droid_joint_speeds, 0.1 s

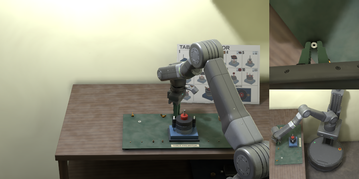R joints 45 59 58 0 63 -39, 474 -499 884, 0 0 -100, 9 100 0, 13. Torso joints 471. Camera 20 1298 1965, 31 -83 -46, -94 -35 0

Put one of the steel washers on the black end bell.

[-0.01, -0.36, 0.32, 0.00, 0.04, 0.01, 0.92, 0.001]
